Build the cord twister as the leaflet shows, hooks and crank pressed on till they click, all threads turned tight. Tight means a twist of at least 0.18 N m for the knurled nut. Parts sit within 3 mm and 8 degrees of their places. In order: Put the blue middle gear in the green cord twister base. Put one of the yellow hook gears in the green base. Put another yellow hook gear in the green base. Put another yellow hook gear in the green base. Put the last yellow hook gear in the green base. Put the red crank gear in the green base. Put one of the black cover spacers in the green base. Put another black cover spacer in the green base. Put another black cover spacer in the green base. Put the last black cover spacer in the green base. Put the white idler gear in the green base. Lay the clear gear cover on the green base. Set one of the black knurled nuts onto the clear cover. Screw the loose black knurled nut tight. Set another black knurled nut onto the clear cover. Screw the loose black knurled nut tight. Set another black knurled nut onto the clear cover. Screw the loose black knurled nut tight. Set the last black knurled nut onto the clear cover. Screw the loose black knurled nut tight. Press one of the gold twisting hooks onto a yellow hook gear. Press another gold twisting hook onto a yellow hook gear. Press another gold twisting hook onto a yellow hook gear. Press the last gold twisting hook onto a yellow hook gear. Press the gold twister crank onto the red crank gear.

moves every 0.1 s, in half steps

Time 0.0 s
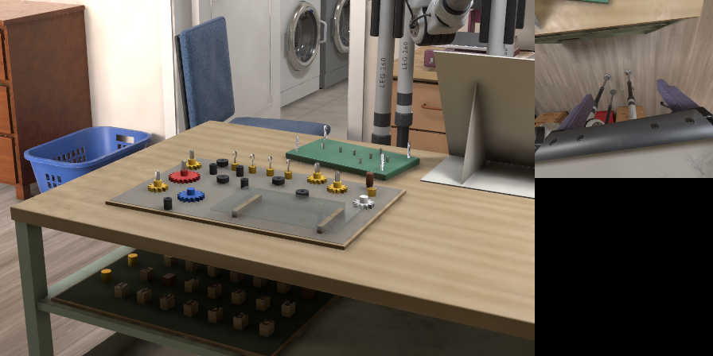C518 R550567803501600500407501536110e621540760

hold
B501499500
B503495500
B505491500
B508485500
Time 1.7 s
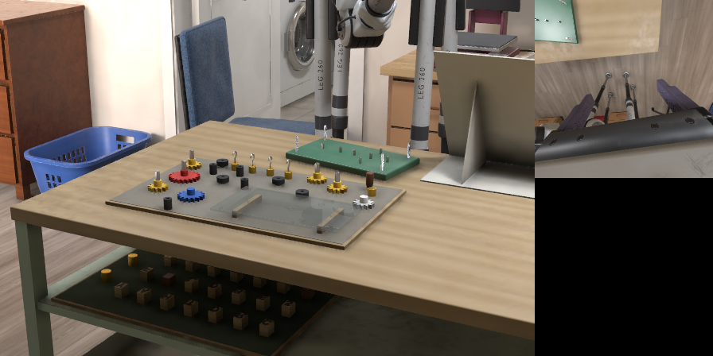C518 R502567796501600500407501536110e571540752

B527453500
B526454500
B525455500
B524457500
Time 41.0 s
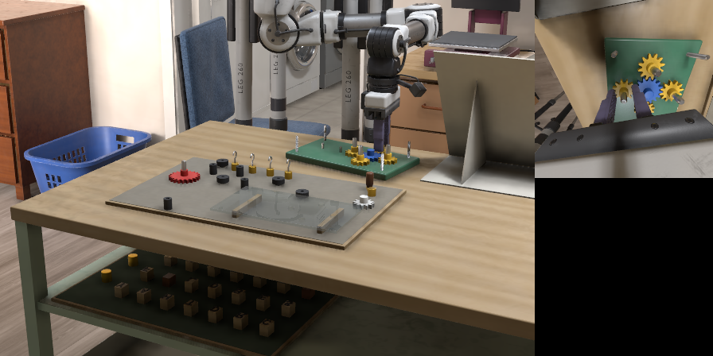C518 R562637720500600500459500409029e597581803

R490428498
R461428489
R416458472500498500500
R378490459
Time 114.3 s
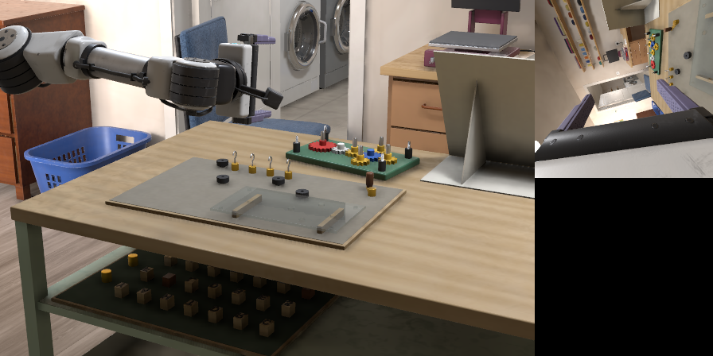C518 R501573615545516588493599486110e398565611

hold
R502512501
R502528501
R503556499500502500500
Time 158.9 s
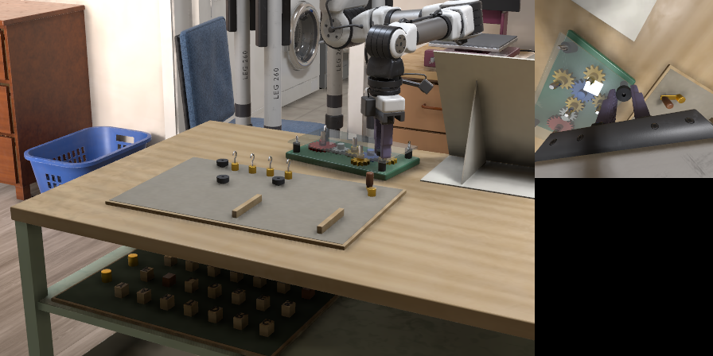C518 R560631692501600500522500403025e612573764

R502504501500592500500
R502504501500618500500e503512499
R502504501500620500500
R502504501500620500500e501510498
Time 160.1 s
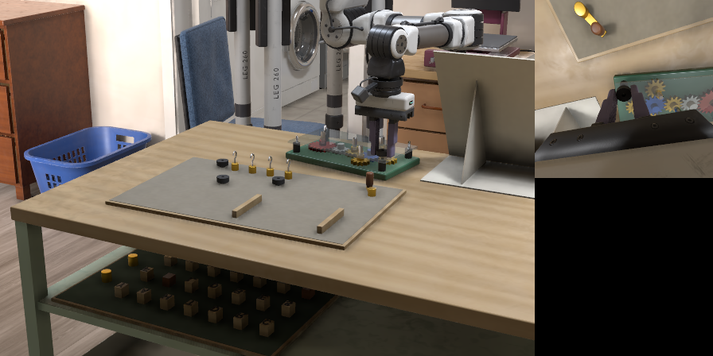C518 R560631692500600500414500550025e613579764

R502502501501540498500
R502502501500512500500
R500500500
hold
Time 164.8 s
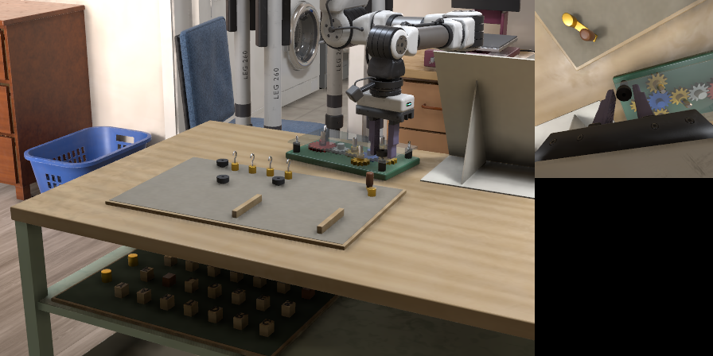C518 R560632692500600500424500564031e613580764

R500500500500416500500
R500500500500392500500e498490499
R500500500500390500500
R500500500500388500500e499486502
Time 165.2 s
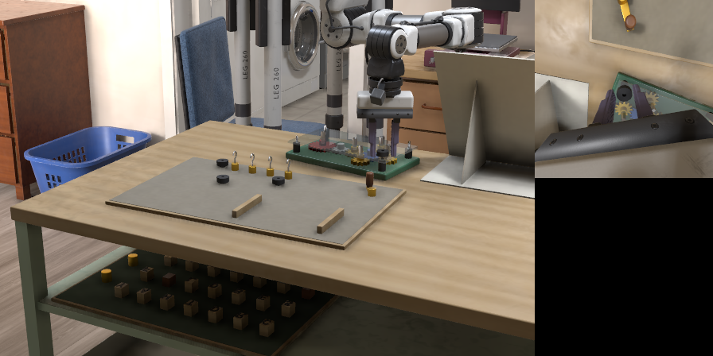C518 R560631692501600500400501497031e613578764

R500502500500388500500
R500500500500390500500e499488502
R500500500499390502500
R500498500499390502500e501488503
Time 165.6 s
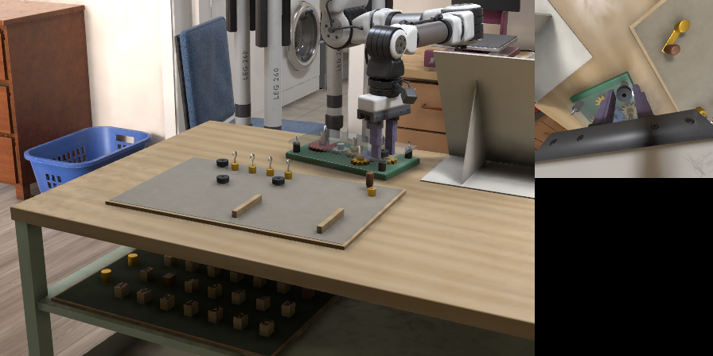C518 R560632692501600500430500429031e613576764

R500500500500388500500
R500500500500388500500e497482501
R498500499500390500500
R500498500499390502500
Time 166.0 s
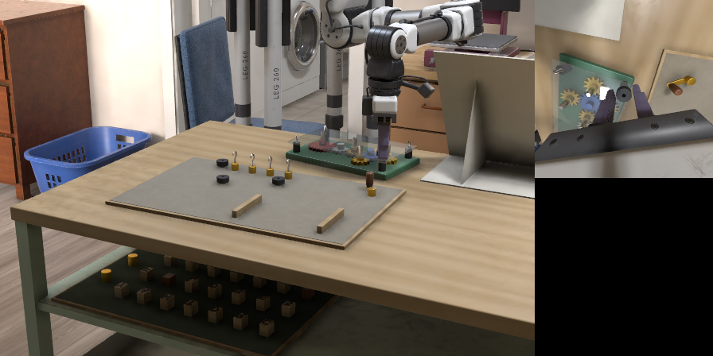C518 R560631692501600500498500400031e612573764

R500500500500396500469e499490502
R500500500500426500500
R500500500500466500500
R500500500500506500500
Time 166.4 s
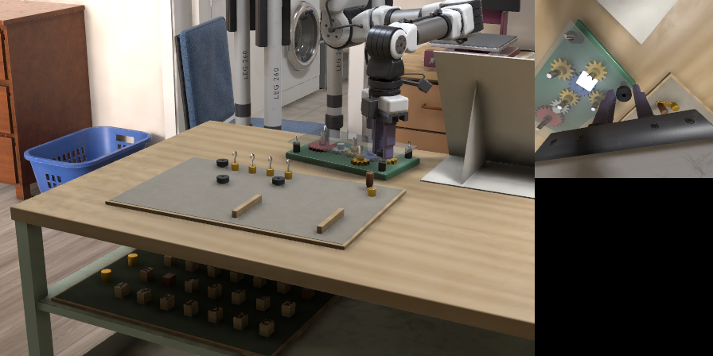C518 R560632692501600500540500408028e612572765

R500500500500534500500
R500500500500564500500e502504501
R500500500500588500500
R500500500500602500500
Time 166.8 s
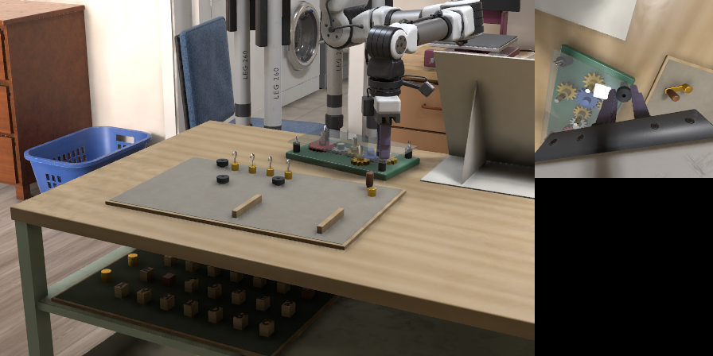C518 R560632692501600500502500400024e612573765

R500500500500604500500e501512498
R500500500500604500500
R500500500500606500500e502506501
R499500502500606500500
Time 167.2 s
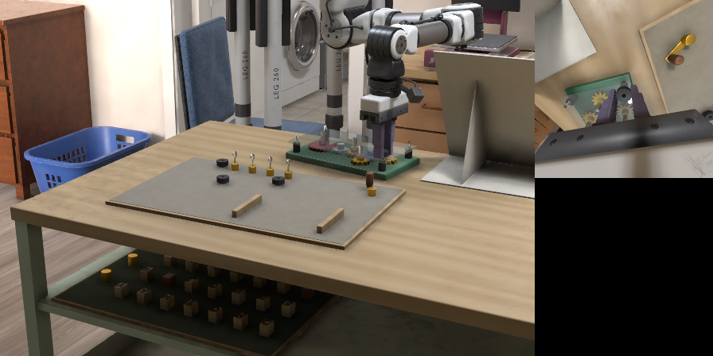C518 R560632691500600500429500430024e613576764

R499500502500604500500
R501500503500604500500e502506501
R501500503503604499500
R501500503501606498500
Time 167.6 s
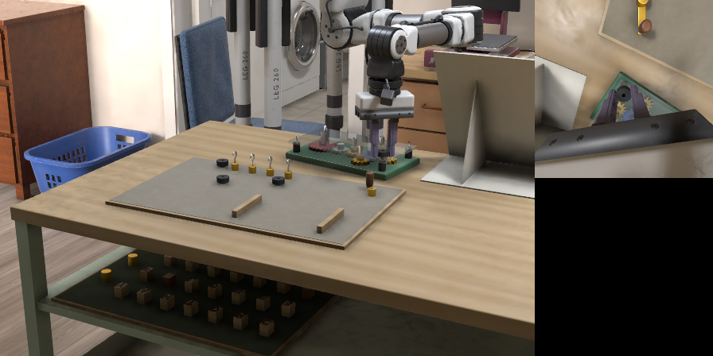C518 R560632692500600500401500485024e613577764

R502500501500606500500e501512498
R502500501500604500500
R502500501500598500510e502504501
R502500501500570500508
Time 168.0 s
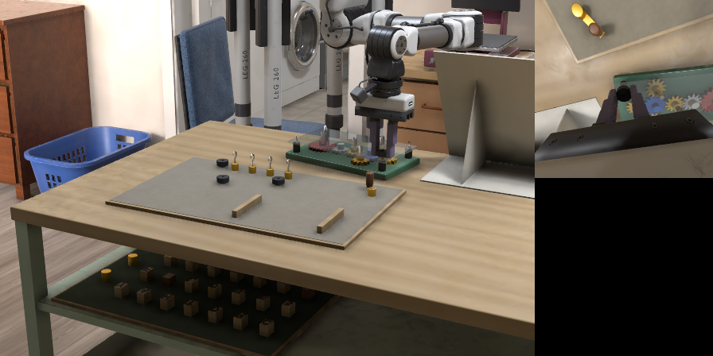C518 R560632692500600500419500559023e613579764

R502500501500536500500
hold
R500500500500502500500
hold
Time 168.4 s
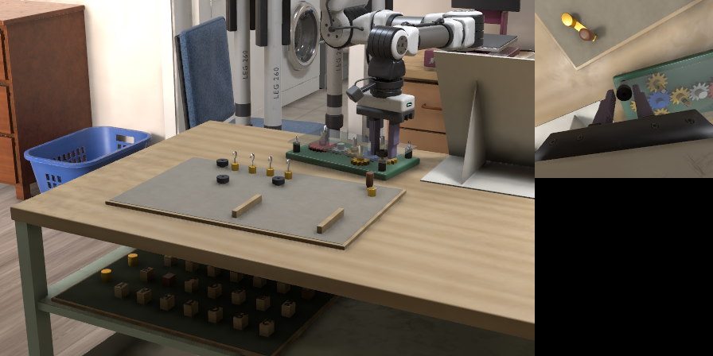C518 R560632692500600500425500566031e613580764

hold
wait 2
R500500500500458500500
R500500500500414500500e498492499
R500500500500390500500
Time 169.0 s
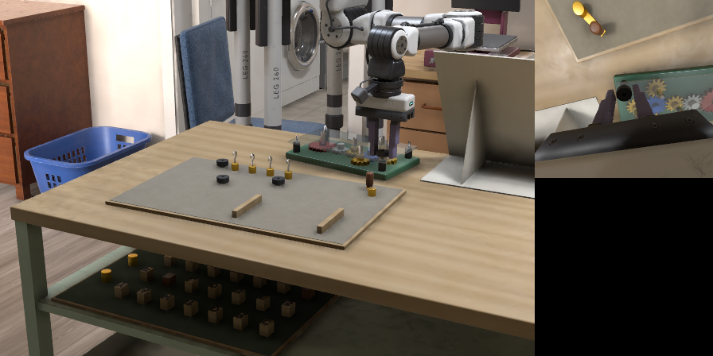C518 R560632692500600500410500543031e613579764

R500500500500390500500e499484502
R500500500500390500500
R500500500500388500500
R498500499500388500500e496490498
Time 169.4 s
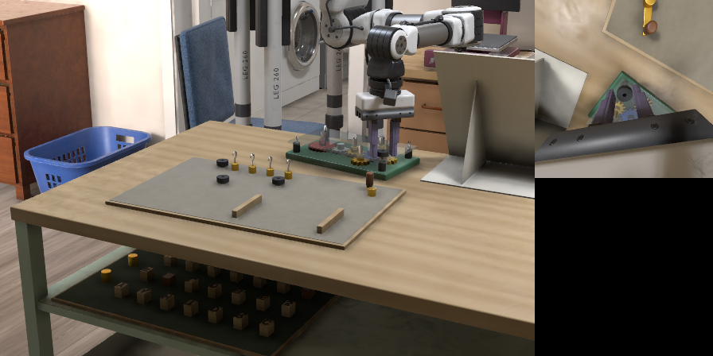C518 R560632692501600500405501469031e613577764

R498500499500388500500
R500498500500390500500e499486502
R500500500499390502500
R500500500500388500500e499488502
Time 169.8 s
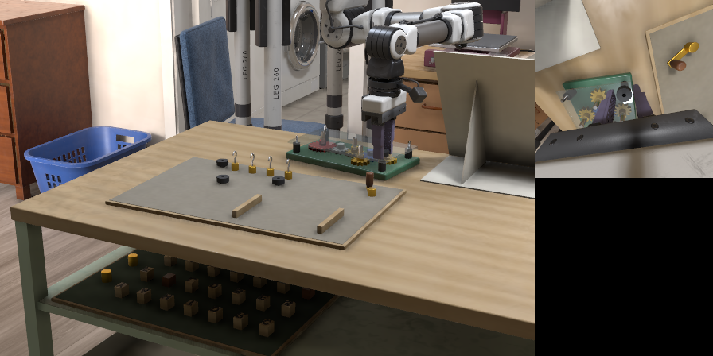C518 R560632692501600500453501412031e613575764

R500500500500388500500
R500498500500388500500e497484501
R500500500500396500469
R501500498500428500500
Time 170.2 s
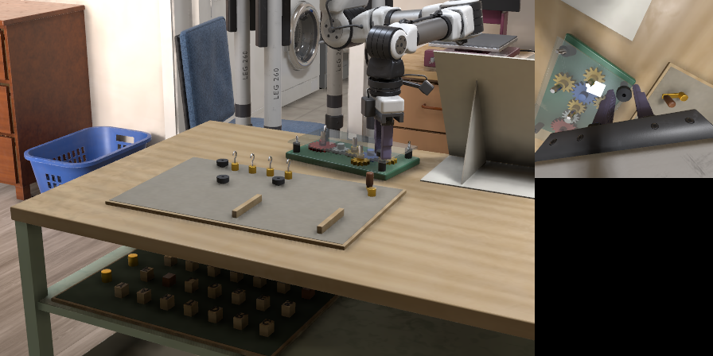C518 R560632692501600501526500404031e612573764

R500500500500466500500
R500500500498504499500
R500500500498532499500e500498500
R500500500500566500500
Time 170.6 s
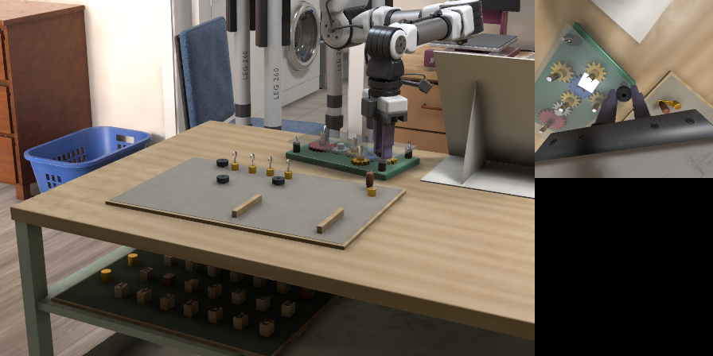C518 R560632692501600500536500407025e612573764

R500500500500590500500e502504501
R500500500500602500500
R500500500500604500500
R500500500500604500500e501510498
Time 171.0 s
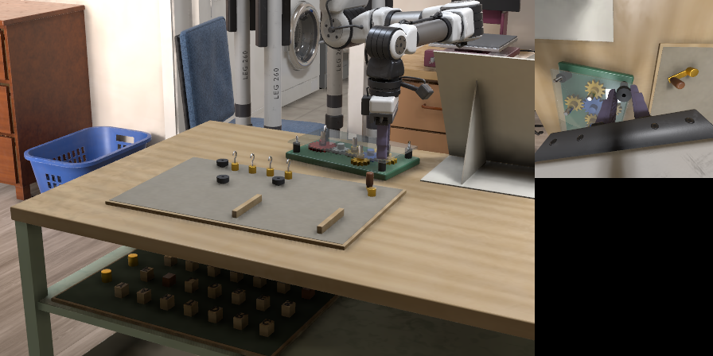C518 R560632692501600500476500403025e612575764

R500500500500604500500
R502500501500606500500
R502500501500606500500e504512502
R502500501500604500500
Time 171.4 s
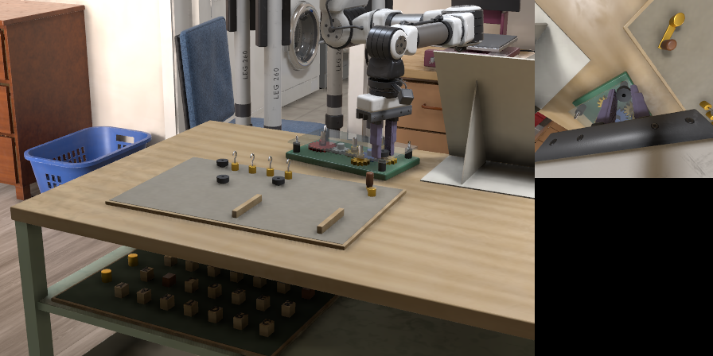C518 R560632692500600500413500451025e613577764

R502502501500604500500e502506501
R502502501500604500500
R502502501501604498500e500504500
R502502501501604498500
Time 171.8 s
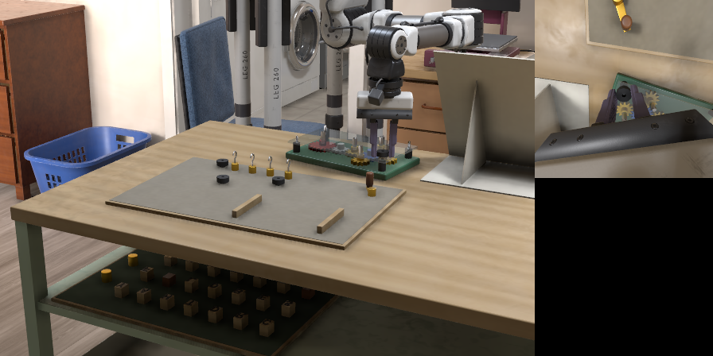C518 R560632691500600500402500520025e613578764

R502502501501600498510
R502502501501570498506e500502500
R502502501500536500500
hold
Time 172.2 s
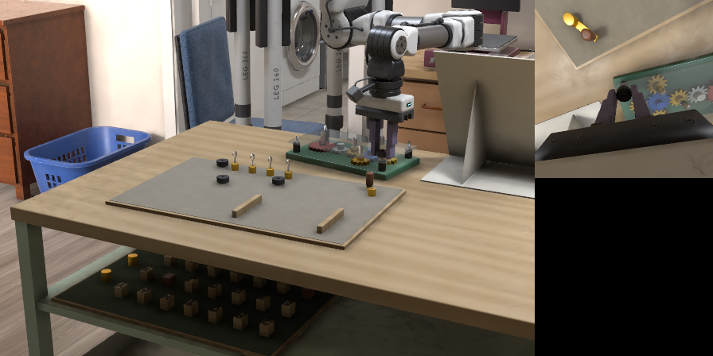C518 R560632692500600500424500565033e613579764

hold
R500500500501500498500
hold
hold
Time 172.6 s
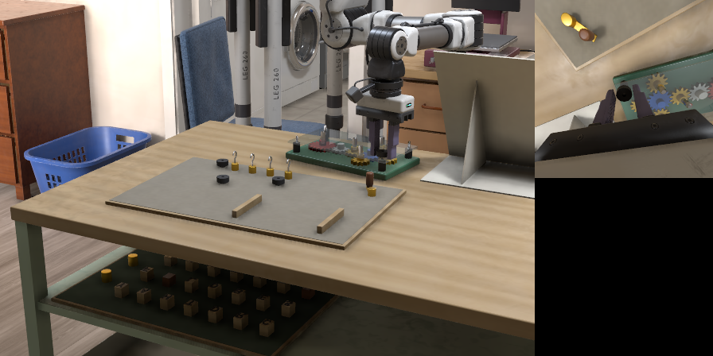C518 R560632692501600500425500566031e613579764

hold
hold
R500498500500458500500
R500498500500414500500e500496500
R500500500500390500500
